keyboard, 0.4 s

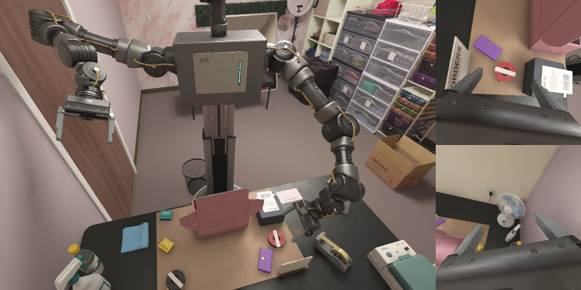R -380 357 460, 13 50 -86, -82 -43 -37, 110. L 283 825 441, -55 83 0, -12 -7 99, 105. Base. Camera 1709, -1 65 76, 100 2 0

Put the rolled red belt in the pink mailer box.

L> a21 f61 s2 k3 e3 l3
